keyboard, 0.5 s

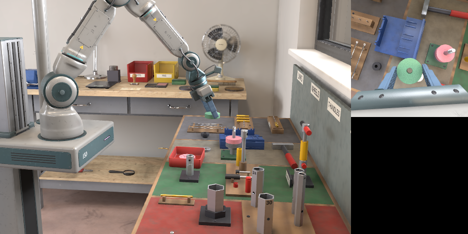R 140 382 1599, 41 91 11, 26 0 -97, 58. Base. Camera 522, 0 24 97, 100 0 0

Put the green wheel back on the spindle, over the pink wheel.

> d58 r5 s84 e7 x10
